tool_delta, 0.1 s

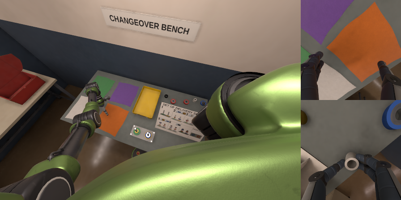R 524 947 336, 0 100 1, 85 -1 53, 22, tips 0 -20 144, 12 20 146, -12 19 146. L -417 858 377, 0 100 0, 37 0 -93, 126, tips 0 75 145, 12 -74 147, -12 -74 147. Base. Head -22 62. Camera 981, 0 88 47, 100 0 0

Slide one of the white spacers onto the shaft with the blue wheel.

R505512480495501502485t500510496i500490497m500490497 L500500500500500500500 B500500500
